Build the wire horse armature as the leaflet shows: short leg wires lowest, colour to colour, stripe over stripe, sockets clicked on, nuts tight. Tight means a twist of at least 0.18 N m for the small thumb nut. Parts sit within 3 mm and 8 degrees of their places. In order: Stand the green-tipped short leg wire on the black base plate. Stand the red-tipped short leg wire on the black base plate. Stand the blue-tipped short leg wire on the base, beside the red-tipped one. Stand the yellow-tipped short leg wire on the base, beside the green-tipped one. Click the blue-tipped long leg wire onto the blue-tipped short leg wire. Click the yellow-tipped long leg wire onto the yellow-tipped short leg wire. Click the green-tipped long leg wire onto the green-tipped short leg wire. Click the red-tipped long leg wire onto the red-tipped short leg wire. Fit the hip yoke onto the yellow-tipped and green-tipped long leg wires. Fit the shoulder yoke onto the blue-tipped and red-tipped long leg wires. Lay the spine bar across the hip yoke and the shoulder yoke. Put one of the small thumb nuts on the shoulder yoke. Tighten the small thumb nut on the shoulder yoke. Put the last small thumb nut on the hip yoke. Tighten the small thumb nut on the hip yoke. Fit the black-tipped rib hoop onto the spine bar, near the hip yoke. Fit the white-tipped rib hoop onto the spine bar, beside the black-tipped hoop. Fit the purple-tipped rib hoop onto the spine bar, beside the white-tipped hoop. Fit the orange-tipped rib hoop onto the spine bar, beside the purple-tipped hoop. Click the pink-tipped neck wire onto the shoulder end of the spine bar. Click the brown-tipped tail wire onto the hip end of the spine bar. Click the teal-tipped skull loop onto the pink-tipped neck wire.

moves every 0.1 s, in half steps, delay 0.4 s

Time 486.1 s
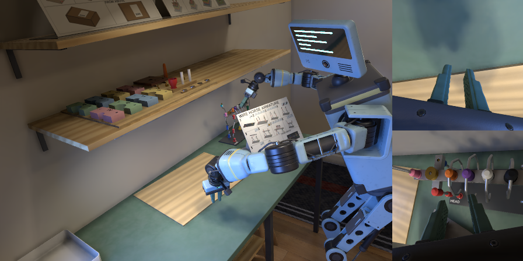C523 R555672719441580492527528592032e663635706 L498713531492597525405500469020e559632473

R487482456502468519500
R487478456504468520500
R486476457504468520500
R486474457505468522500
R487474456505470522500
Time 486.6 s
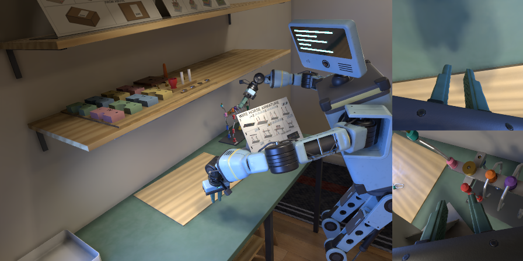C523 R551669707436572473492529595032e662636706 L498713531492597525405500469020e559632473

R490472456506470523500
R492474455506472523500
R493476454506472523500
R495476450506472523500
R498478447506472526500
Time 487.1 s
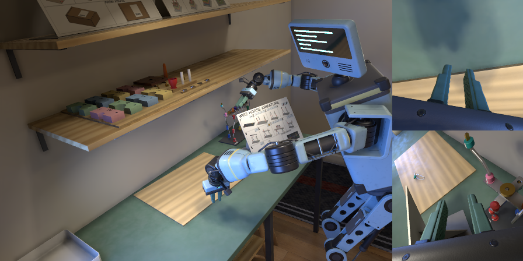C523 R548663696433560457460520589032e661638705 L498713531492597525405500469020e559632473

R501480445506472526500
R505482444506472526500
R507484440506474526500e500506500
R509486438507474528500
R512486436507474528500
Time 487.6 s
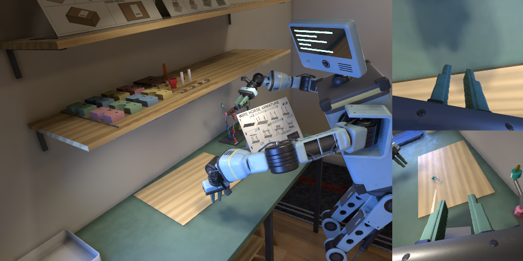C523 R547656682434548442435502576032e659641705 L498713531492597525405500469020e559632473

R515490433507476528500
R518492431507476528500
R520492429506476529500
R521492428506476529500
R522492430506476529500
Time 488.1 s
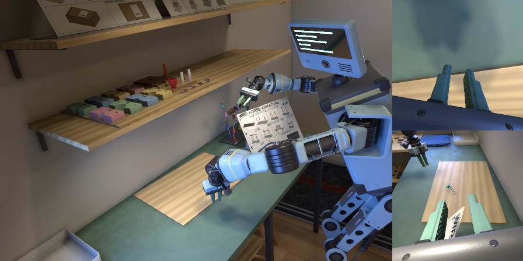C523 R549652667438537430422482560032e659643704 L498713531492597525405500469020e559632473

R525490433506476529500
R530488436506476529500
R533484442503476529500
R538480445503476529500e500510497
R546476452503478532500
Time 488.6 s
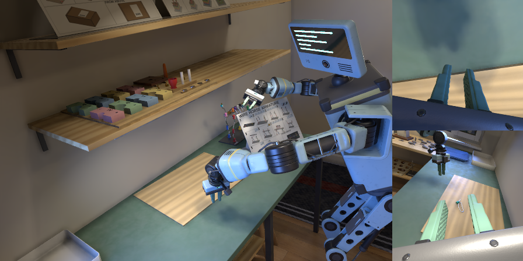C523 R555650647448525418419455538032e660648704 L498713531492597525405500469020e559632473

R553466464501478533500
R563458476499478530500
R576446489497480531500
R580444499494482531500
R571450501495484525500
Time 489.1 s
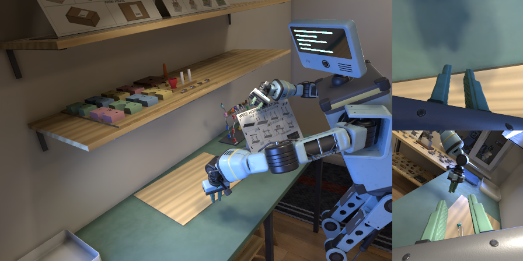C523 R566644632460514409430432520032e660652703 L498713531492596525405500469020e559632473

R555460501495486519500
R538470502496490514500e521484503
R524482501498494510500
R511492501
hold
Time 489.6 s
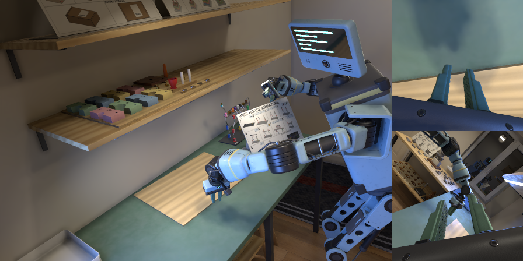C523 R585631631473502404447416513032e670650704 L499713531492596525405500469020e559632473

hold
hold
B500500497
B500500486
B500501469
B500501453
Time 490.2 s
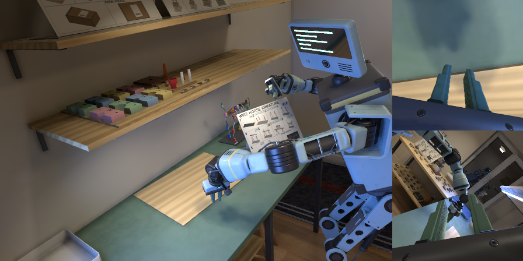C523 R589628631477500403452413512032e674648705 L498713531492597525405501469020e559632473

B501501441
B501501435
B501501432
B500501434
B500501442
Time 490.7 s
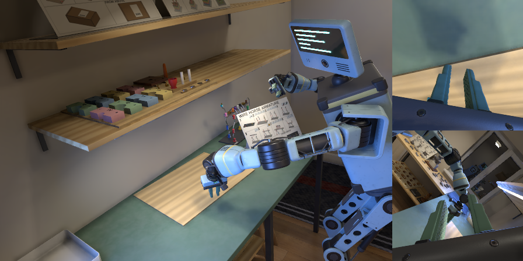C523 R595628637469500405453413516032e686648703 L497713545494596526403501477020e552632482

B500501453
B501501468
B501501484
hold
hold
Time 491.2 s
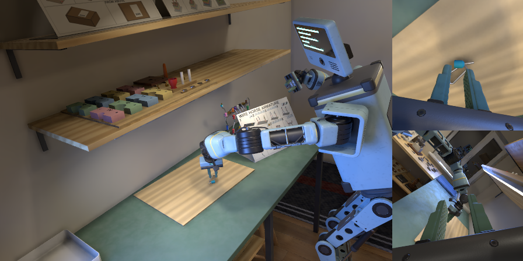C523 R616628652447500415458413527032e719648694 L498713586501597526400501501020e537632512

hold
hold
hold
hold
L499520506500500500491
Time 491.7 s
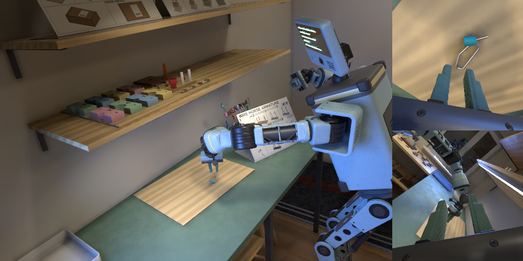C523 R621628655442500419460413529032e727648691 L499713595502597526400501506020e534632519

L499540511
L500554516
L500552516498498501500
L500544510
L501528507
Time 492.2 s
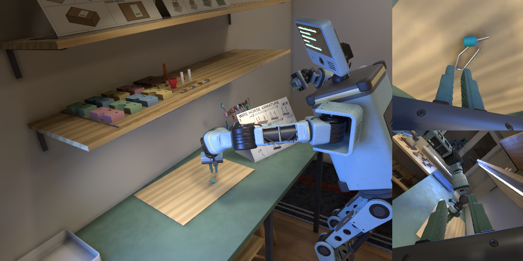C523 R621628655442500419460413529032e727648691 L499716596502597526400501507011e534633520

L498514504
L500504503
hold
hold
L501504502500500500489
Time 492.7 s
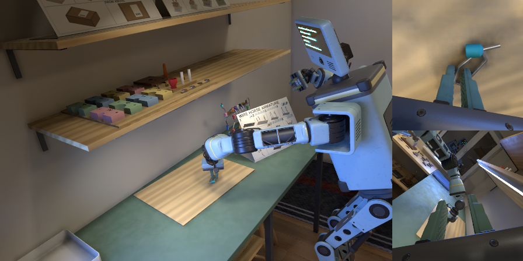C523 R621628655442500419460413529032e727648691 L499727599502597525400500506011e535640526

hold
hold
hold
hold
hold
R500500500500500500504 L503478500
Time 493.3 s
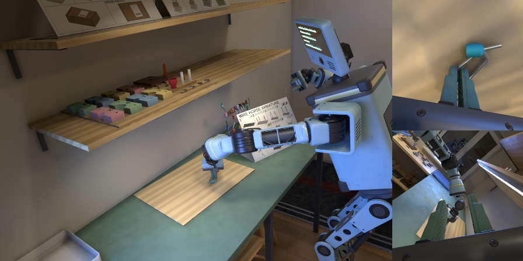C523 R621628655442500419460413529032e727648691 L499727599501597525400500506003e535640527

L504452502502504499500e496470485
L508440506505516503500e495460481
L520448509506528508500
L527464514508534509500
L527474517509536508500
L526482515509536508500
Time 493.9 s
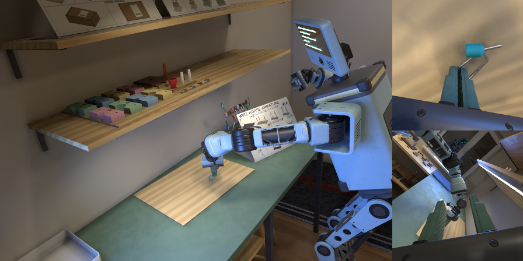C523 R621628655442500419460413529036e727648691 L499720600502596526400499508003e535637525

L526480515510536510500
L528480516510536510500
L527482514509536508500
L528482516508536509500
L527482514509536511500e501492494
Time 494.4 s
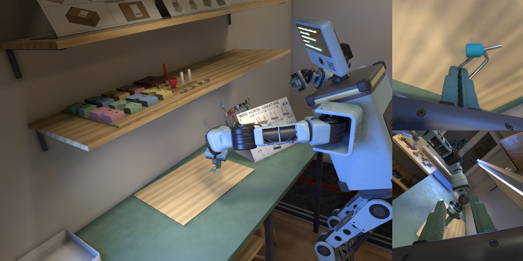C523 R621628655442500419460413529036e727648691 L506713603503595532407491536003e534633521

L527480514510536510500
L527480514510536510500
L528484516509534511500
L528482516510534512500
L527480514510534512500
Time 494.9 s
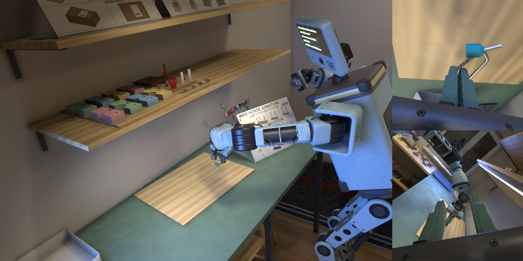C523 R621627655442500419460413529036e727648691 L514707608506592539428477566003e534632518

L527482514510534512500
L528482516512536511500
L527482514512534511500e499496498
L527482514511534514500
L527480514511534514500
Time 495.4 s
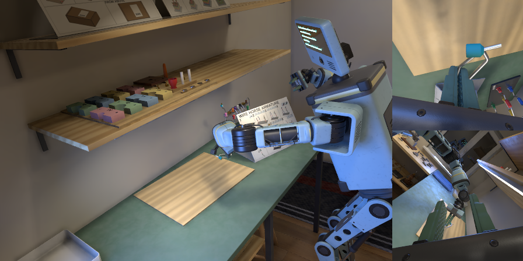C523 R621628655442500419460413529036e727647691 L521702612510589544456464582003e534632516

L527480514511534514500
L527482514511534514500
L527482514513534513500
L528480516513534513500
L527482514513532515500
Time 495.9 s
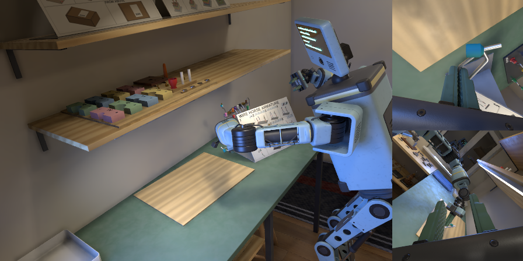C523 R621628655442500419460413529036e727648691 L528697616515586549489452587003e534631515

L528480516513532515500
L527482514513532515500e501496504
L528482516513532515500e501496504
L527480514516532516500e500498503
L529482513514532514500
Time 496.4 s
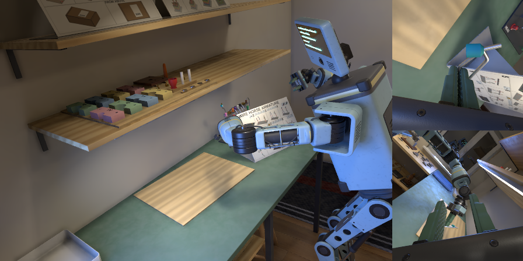C523 R621628655442500419460413529036e727648691 L536692620519582553522443579003e534633515

L527480514514532517500
L527480514514532517500
L527482514514532517500
L527482514516532516500
L528480516516530516500
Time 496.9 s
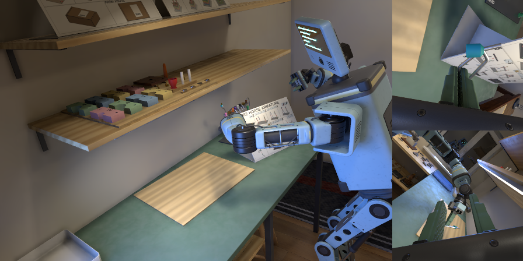C523 R621628655442500419460413529036e727648691 L543687624524579557552440560003e534632516

L529482513516530516500
L529480513517530517500
L527482514515530519500
L527480514515530519500e500496513
L527482514517530517500e500496510
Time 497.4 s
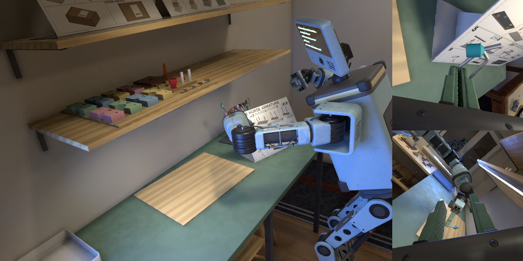C523 R621628655442500419460413529036e727648691 L551682628529575559576444533003e534634518

L527480514517530517500
R497502500 L527482514517528517500
R483510496507500499500 L529482513517528517500
R468520493517502499500 L529482513517530517500
R450532489526502500500 L527480514518530519500
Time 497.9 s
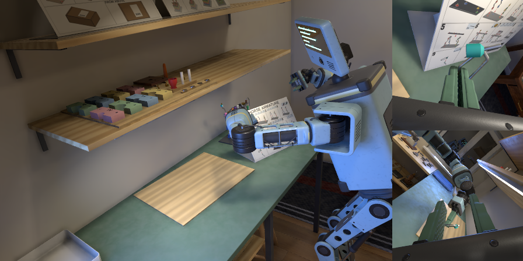C523 R621628655442500419460413529036e727648691 L558677631534571561590456502003e534634521

R437542487531502500500 L527482514518528519500
R432544486536502499500 L527482514520528518500
R432544486536504499500 L527480514520528518500
R433544488536504499500 L526480512518528519500
R436544488536502499500 L527482511517528517500e502496519
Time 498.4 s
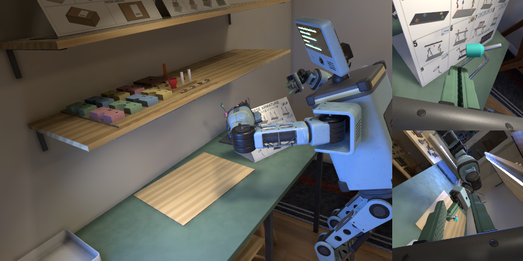C523 R613633653441511420460410517036e720650693 L566672635539568562592474471003e534635524

R443538490530502499500 L525486511514524514500
R452530493526504500500 L519486510513520513500
R466522494518502500500 L514490507510514510500
R478514495513502500500 L511492504508510506500
R489508499
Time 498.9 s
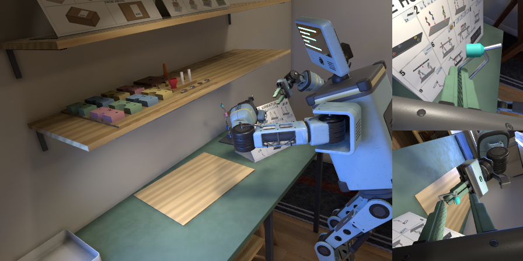C523 R595645649440536428460409488036e701652696 L573667639544565562583495445003e535636528

hold
hold
hold
R492510484500500497500e490494500
R482518468502502496500
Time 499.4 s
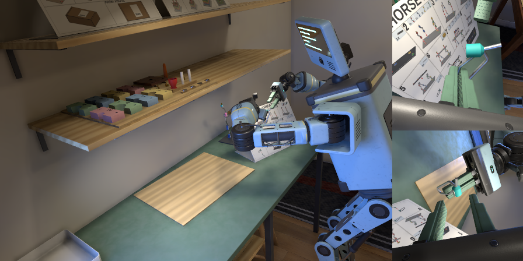C523 R588649648439545434459411478036e693652696 L576665640546564562578505437003e535637531

R473522460502502496500
R471524462
R475520469
R482516481
R491508492
R497502497
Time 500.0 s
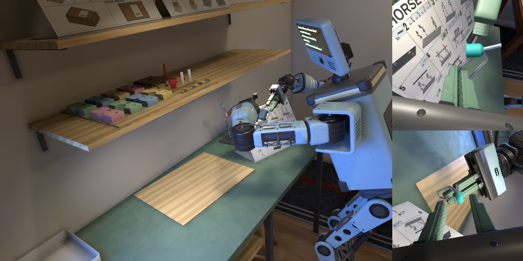C523 R585652642440547435457413477036e689651696 L576665640546564562578504437003e535637531

hold
hold
R500500500502500499464
hold
hold
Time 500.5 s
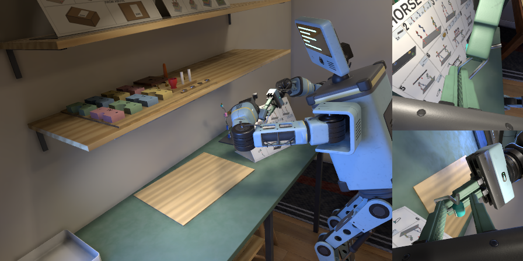C523 R580655637440547435457413477036e684653695 L576665640546564562578504437003e535637531

hold
hold
hold
hold
hold
L504498502502500499517
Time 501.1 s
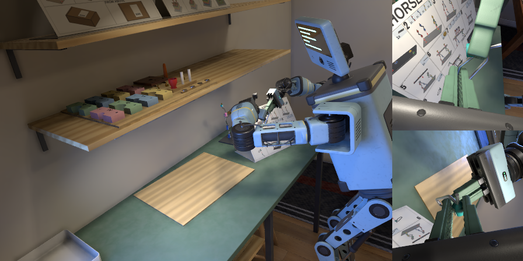C523 R581655638440548436456413477016e684653695 L575665640546564561578505437003e535636531

hold
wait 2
L499496496
L491488486
R498500504497504500500 L485478479
R496498508492510496500 L481474474
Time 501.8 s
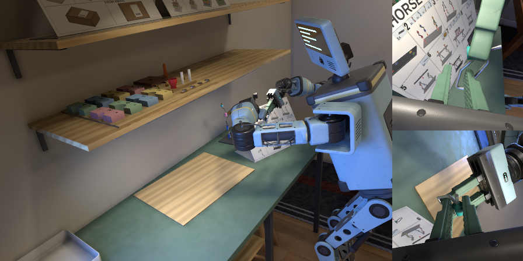C523 R581656637440548435456413477015e684653695 L575665640546564562578505437020e535636531

R493494511485516494500 L484476477
R491492515480520491500 L488482482
R490490519477522491500 L491488489
R485490523475524492500
R480490527475524492500
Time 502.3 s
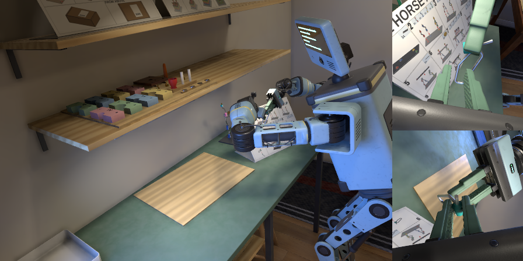C523 R580655638439546436455413481015e685653695 L573661636546564562578505437020e535635527

R475488533474524493500
R471488537472524494500
R467488542471524496500
R464488545472522497500
R463488546472522497500
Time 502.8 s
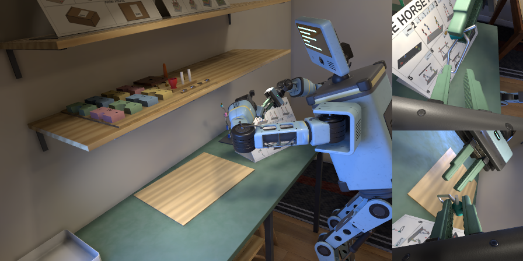C523 R576653643429538440446416509015e687654695 L571658634546564562578505437020e534634524

R464488548472522497500e492500499
R467488551471520496500e492498499
R469488551471520496500
R472490551469518494500
R471492553470518491500
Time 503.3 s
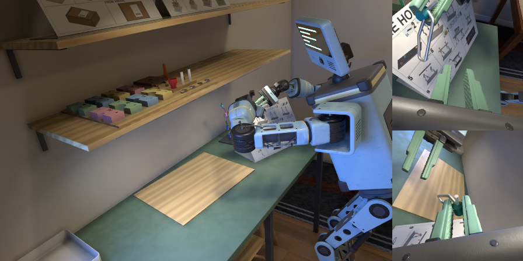C523 R568650654419527448448425542015e686656694 L571658634546564562578505437020e534634524

R465494555470518491500
R458494556471520490500
R449494555473522489500
R442492555473522489500
R436496555474522488500
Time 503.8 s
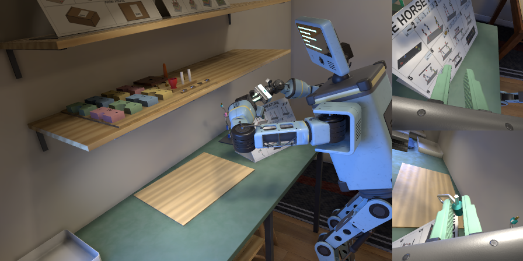C523 R559647668412519456454444569015e683656694 L571658634546564562578505437020e534634524

R431494557476524486500
R428494557476524486500
R426494555476524486500
R426496555476524486500
R433498550480522488500
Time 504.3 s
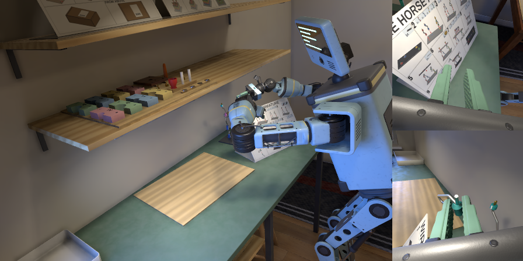C523 R545645683407518468464469588015e671652692 L571658634546564562578505437020e534634524

R445508543482520491500
R463520528489514493500
R483528514495506497500
R497524503
R501512502
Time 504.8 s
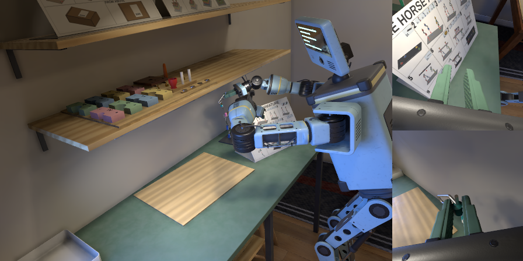C523 R525644697405525483481494598015e651643685 L571658634546564562578505437020e534634524

hold
hold
hold
hold
hold
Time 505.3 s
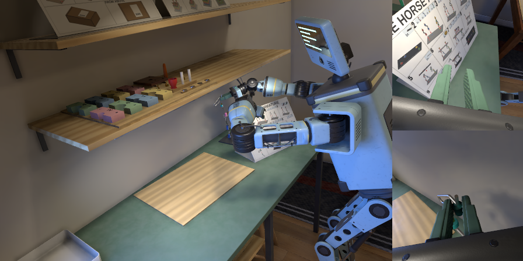C523 R521649701404527487487500599015e645643681 L571658634546564562578505437020e534634524

R501502494
R500504490499498498500
R501506489
R501506489499498498500
R501506489497498500500
R500504490497498500500
R500506490
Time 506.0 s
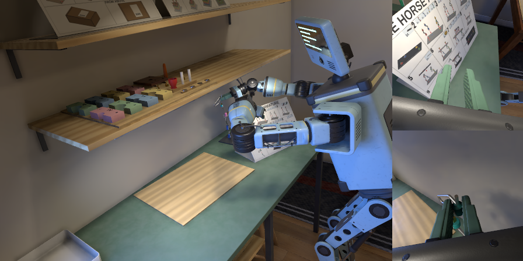C523 R521650700405527487486500599015e645643681 L571658634546564562578505437020e534634524

R501510494499500498500
R500512500
R500510500
R499508498
R500506500
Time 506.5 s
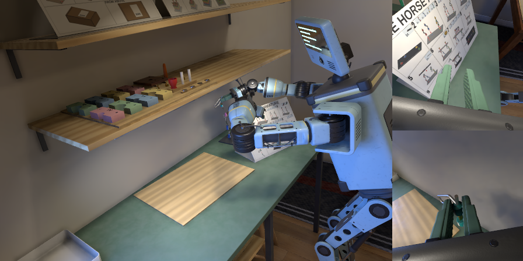C523 R521651697405528485485502599015e646644681 L571658634546564562578505437020e534634524

R500508500
R500510500
R500512500
R500514500
R500518500
